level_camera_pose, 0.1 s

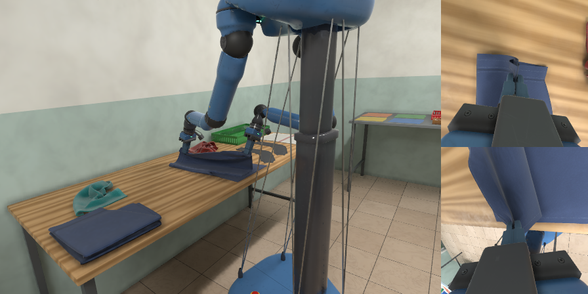R 120 389 1335, -36 91 -22, 57 40 72, 3. L -233 421 1540, -27 94 22, 64 0 77, 7. Base. Camera 505, -1 26 97, 100 5 0
R530597584464591478557540572003 L442605635473594522564500577007 B500500500

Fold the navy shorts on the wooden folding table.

R527591581459587472554548570000 L440602633479595523564496576007
